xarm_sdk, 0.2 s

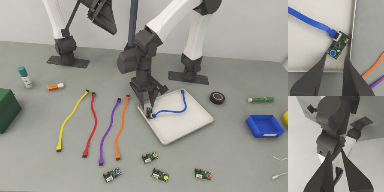R 232 -31 282, -2 84 -54, -71 -39 -59, 21. L 307 117 30, 22 10 -97, 46 -89 1, 36. Camera 793 104 570, -70 -1 -71, -10 99 9
right.set_servo_cartesian([232.0, -31.2, 281.7, -132.4, 37.2, -27.8])
right.set_gripper_position(236)
left.set_servo_cartesian([307.1, 116.7, 30.3, 179.5, -14.1, 27.2])
left.set_gripper_position(407)

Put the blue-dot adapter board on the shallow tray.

right.set_servo_cartesian([232.0, -31.1, 281.8, -132.4, 37.1, -27.7])
left.set_servo_cartesian([306.3, 117.6, 54.0, 179.3, -14.1, 27.0])
left.set_gripper_position(474)
